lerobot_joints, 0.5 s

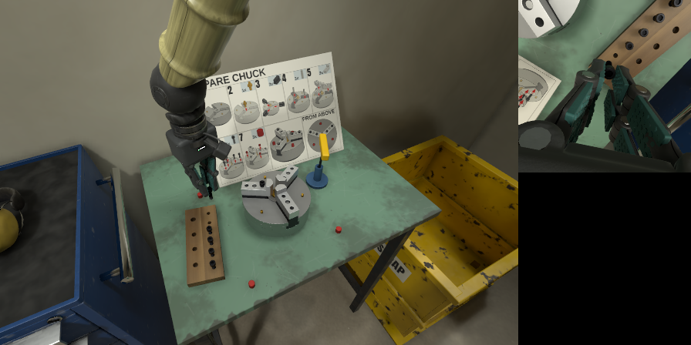R joints 141 -5 17 106 -12 -36 16, 710 -36 149, 1 1 -100, -18 98 0, 12. Torso joints 654. Camera 297 52 582, 61 -34 -71, -52 -85 -4
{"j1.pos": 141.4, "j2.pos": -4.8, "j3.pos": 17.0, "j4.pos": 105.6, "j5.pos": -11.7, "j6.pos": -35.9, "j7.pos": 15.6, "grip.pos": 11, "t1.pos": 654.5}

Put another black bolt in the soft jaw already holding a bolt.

{"j1.pos": 143.4, "j2.pos": 0.7, "j3.pos": 12.3, "j4.pos": 109.2, "j5.pos": -14.0, "j6.pos": -35.2, "j7.pos": 11.7, "grip.pos": 0, "t1.pos": 654.4}
